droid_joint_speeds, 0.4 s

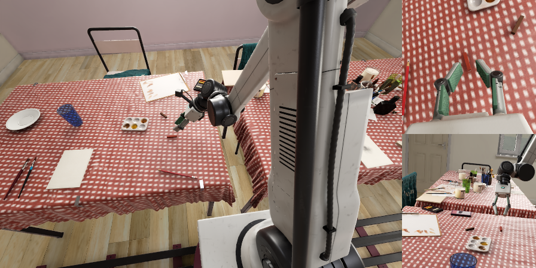R joints -9 35 157 39 81 -71, 553 235 72, 6 63 -77, 98 -20 -8, 28. Torso joints 253. Camera 53 190 670, 59 -8 -80, -13 -99 0

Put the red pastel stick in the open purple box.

[0.00, 0.03, 0.01, 0.02, 0.01, -0.10, 0.78, 0.000]
